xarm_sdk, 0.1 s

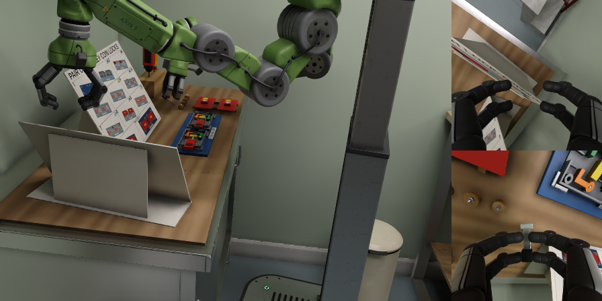R 573 -148 64, 16 23 -96, -51 85 12, 5, tips 18 -11 128, 18 10 127, -18 15 129, -18 -15 129. L 522 558 265, 11 9 -99, 75 65 14, 45, tips 18 31 131, 18 -30 131, -18 -30 131, -18 29 130. Base. Camera -38 1408 621, 22 -88 -41, -96 -27 6
right.set_servo_cartesian([572.6, -148.2, 64.1, 173.0, 14.6, -150.8])
right.set_gripper_position(36)
right.move_thumb(18.4, -11.4, 127.6)
right.move_index(18.4, 9.9, 126.9)
right.move_middle(-18.4, 14.9, 129.2)
right.move_ring(-18.4, -15.0, 128.9)
left.set_servo_cartesian([522.4, 558.1, 264.6, 172.0, 0.2, 131.0])
left.set_gripper_position(302)
left.move_thumb(18.4, 30.6, 131.1)
left.move_index(18.4, -30.2, 130.6)
left.move_middle(-18.4, -29.7, 130.7)
left.move_ring(-18.4, 29.5, 130.4)
base.move(0.0, 0.0, 0.0)

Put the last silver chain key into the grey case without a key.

right.set_servo_cartesian([548.3, -146.7, 64.8, 166.6, 9.3, -171.8])
right.set_gripper_position(35)
right.move_index(18.4, 9.9, 126.8)
right.move_middle(-18.4, 8.9, 126.3)
right.move_ring(-18.4, -10.3, 126.8)
left.set_servo_cartesian([522.4, 558.1, 264.7, 172.0, 0.2, 131.0])
left.set_gripper_position(301)
left.move_thumb(18.4, 30.0, 131.1)
left.move_index(18.4, -30.0, 130.6)
left.move_middle(-18.4, -29.1, 129.9)
left.move_ring(-18.4, 29.1, 130.4)
base.move(0.0, 0.1, 0.0)
